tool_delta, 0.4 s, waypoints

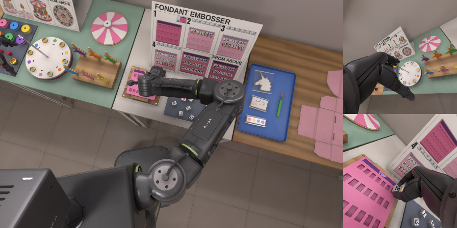R -84 858 339, 0 100 0, 26 0 97, 7, tips 13 26 104, 13 54 105, 6 38 53, -8 35 47, -18 35 42. L -500 559 291, 0 100 0, 17 0 -99, 81, tips 13 10 103, 18 -89 104, 3 -90 105, -11 -90 102, -24 -88 86. Base. Camera 909, -1 98 20, 100 1 0

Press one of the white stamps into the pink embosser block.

R499500513500500501493t501513496i502488496r500499501l500500500 L500500500 B500500500
